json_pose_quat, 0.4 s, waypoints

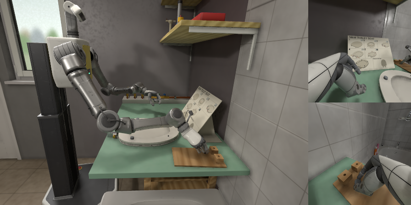R 739 -484 813, 57 7 -82, 12 -99 0, 7, tips 16 34 135, 17 66 136, 7 48 69, -11 46 61. L 601 58 900, 13 -69 -71, -96 10 -27, 21, tips 14 -26 134, 16 -77 135, 7 -47 80, -11 -43 71. Base. Camera 329 -1107 1281, 20 93 -30, 98 -21 2
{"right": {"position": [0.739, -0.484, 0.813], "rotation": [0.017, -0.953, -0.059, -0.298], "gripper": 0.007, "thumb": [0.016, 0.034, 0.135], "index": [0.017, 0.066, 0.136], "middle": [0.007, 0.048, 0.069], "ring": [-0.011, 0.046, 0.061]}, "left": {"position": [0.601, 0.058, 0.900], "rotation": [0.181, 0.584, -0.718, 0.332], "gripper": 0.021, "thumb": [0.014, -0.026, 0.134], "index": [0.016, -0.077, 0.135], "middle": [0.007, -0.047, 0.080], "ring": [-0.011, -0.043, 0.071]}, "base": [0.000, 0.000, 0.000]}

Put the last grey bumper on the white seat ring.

{"right": {"position": [0.702, -0.442, 0.852], "rotation": [0.043, -0.946, -0.154, -0.283], "gripper": 0.000, "thumb": [0.017, 0.043, 0.132], "index": [0.018, 0.056, 0.133], "middle": [0.007, 0.049, 0.069], "ring": [-0.011, 0.045, 0.061]}, "left": {"position": [0.601, 0.058, 0.901], "rotation": [0.180, 0.584, -0.718, 0.332], "thumb": [0.014, -0.025, 0.134]}}
